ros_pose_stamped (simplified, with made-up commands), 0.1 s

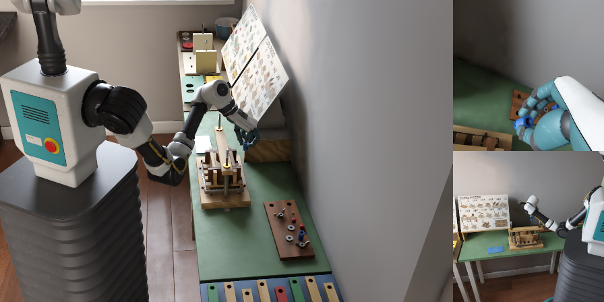R 471 -358 228, 0 -1 -100, 22 -98 1, 10, tips 15 34 124, 23 58 125, 6 61 125, -10 43 56, -22 42 51. Base. Camera -898 -841 1195, 76 31 -57, 40 -92 3
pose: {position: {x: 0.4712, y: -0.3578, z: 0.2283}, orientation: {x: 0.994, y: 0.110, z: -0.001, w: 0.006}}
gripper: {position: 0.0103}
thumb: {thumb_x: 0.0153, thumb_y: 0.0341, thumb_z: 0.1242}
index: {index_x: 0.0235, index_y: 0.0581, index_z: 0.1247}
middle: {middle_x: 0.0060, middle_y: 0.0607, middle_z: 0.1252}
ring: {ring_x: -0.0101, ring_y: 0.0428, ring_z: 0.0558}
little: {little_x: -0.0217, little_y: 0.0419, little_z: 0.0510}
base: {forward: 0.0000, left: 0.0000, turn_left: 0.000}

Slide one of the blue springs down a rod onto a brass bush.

pose: {position: {x: 0.5070, y: -0.3156, z: 0.2535}, orientation: {x: 0.993, y: 0.114, z: -0.001, w: 0.005}}
gripper: {position: 0.0000}
thumb: {thumb_x: 0.0152, thumb_y: 0.0429, thumb_z: 0.1215}
index: {index_x: 0.0228, index_y: 0.0550, index_z: 0.1238}
middle: {middle_x: 0.0058, middle_y: 0.0549, middle_z: 0.1234}
ring: {ring_x: -0.0103, ring_y: 0.0430, ring_z: 0.0555}
little: {little_x: -0.0209, little_y: 0.0411, little_z: 0.0516}
